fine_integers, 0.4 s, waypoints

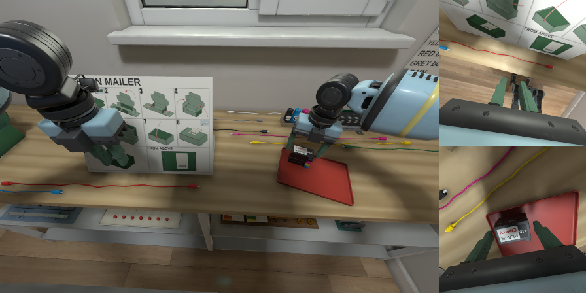R 578 -265 59, -1 -1 -100, -36 -93 1, 84. L 426 246 176, 1 -1 -100, 3 -100 1, 26. Base. Camera 221 3 456, 67 3 -74, 4 -100 0
57783,-26456,5904,30799,-5729,-140,8407,42637,24627,17634,31325,535,99,2608,0,0,0

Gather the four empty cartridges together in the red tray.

57765,-26531,2070,30795,-5730,-136,8007,42636,24624,17636,31326,533,99,2608,0,12,0
